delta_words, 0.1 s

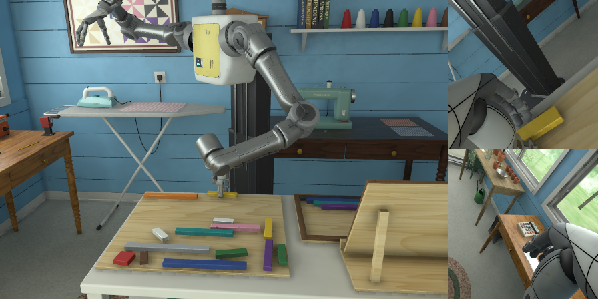R -571 57 1718, 0 100 0, -84 0 -54, 104, tips 9 -10 133, 25 112 135, 7 113 135, -11 113 131. L -17 579 1262, 0 100 0, -19 0 -98, 29, tips 15 -28 135, 26 -73 136, 6 -73 135, -11 -44 71. Base. Camera 604, -1 31 95, 100 2 0

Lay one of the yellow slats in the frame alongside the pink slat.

L right 0 tipaway 0 close 6t501495500i500505500m500503500r500500500 B500500500
